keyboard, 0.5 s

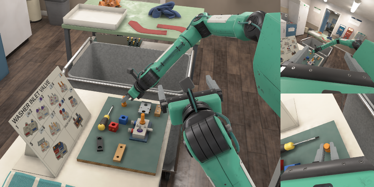R -47 968 1339, -58 78 24, 38 0 92, 16. L 126 433 663, -8 7 99, 97 -21 9, 110. Base. Camera 1028, 2 57 82, 100 -4 0

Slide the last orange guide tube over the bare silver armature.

R> d6 r32 s19 q1 x5
